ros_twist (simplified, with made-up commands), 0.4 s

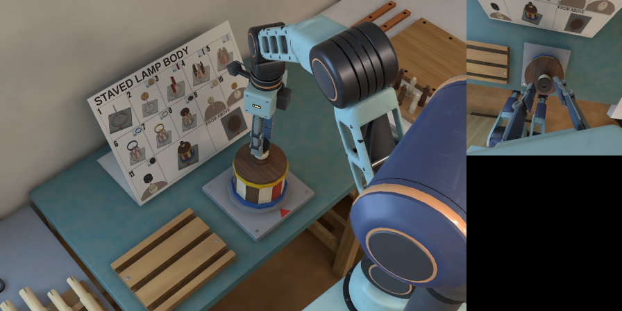R 456 -67 1014, -1 0 -100, 47 -88 0, 46. Base. Camera -162 518 2028, 48 -39 -78, -62 -78 1

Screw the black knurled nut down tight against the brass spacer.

twist: {linear: {x: -0.002, y: -0.001, z: 0.166}, angular: {x: 0.00, y: 0.00, z: 0.00}}
gripper: {position: 0.046}
cmd_vel: {linear: {x: 0.000, y: 0.000}, angular: {z: 0.000}}
